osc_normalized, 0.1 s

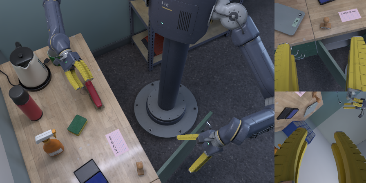R 511 -288 1072, 51 81 -29, -48 54 69, 55. L 634 252 1052, 45 -60 -66, -75 -66 8, 110. Camera 992 218 2194, -42 -21 -88, -40 91 -2

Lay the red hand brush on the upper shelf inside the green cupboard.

[0.004, -0.003, -0.048, 0.054, 0.047, -0.088, 0.02, 0.000, 0.000, 0.000, 0.000, 0.000, 0.000, -1.00]
